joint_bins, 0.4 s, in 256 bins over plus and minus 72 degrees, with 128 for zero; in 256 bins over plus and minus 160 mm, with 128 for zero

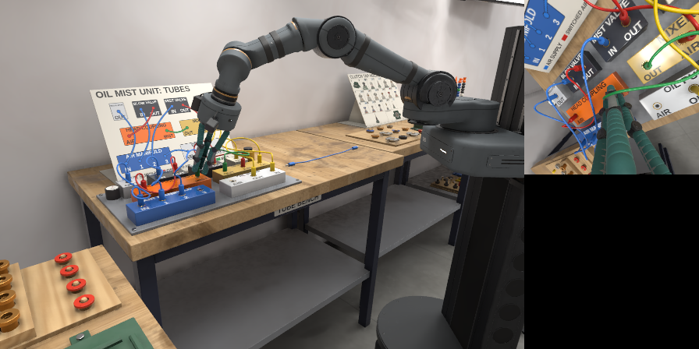R joints -23 13 57 55 -28 57 48, 794 113 894, 37 -11 -92, -68 -71 -19, 15. Torso joints 715. Base. Camera 566 995 1184, 6 -94 -33, -100 -7 0

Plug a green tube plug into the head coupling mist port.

132 127 124 140 140 115 108 1 128 128 128 128
